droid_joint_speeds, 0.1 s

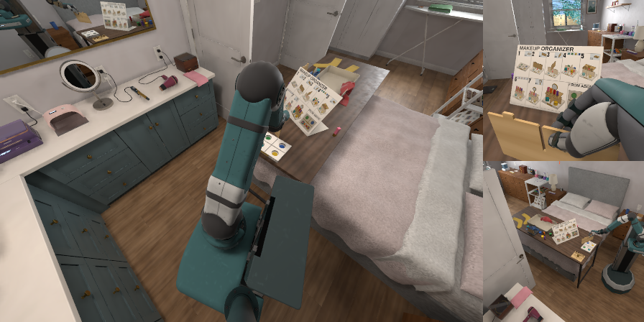R joints 96 31 116 -25 55, 29 -629 1055, 44 -55 -71, -73 -68 7, 0, tips 15 39 124, 20 54 125, 5 53 125. Torso joints 707. Base. Head -70 55. Camera -36 106 1648, 20 -54 -82, -94 -34 0

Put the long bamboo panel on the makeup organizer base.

[0.00, 0.00, 0.00, 0.00, 0.00, 1.00, 0.000, 0.000, 0.000, 0.000, 0.000, 0.000, 0.000, 0.000, 0.000, 0.000, -0.282, -0.005, 0.43, 0.00, 0.00]
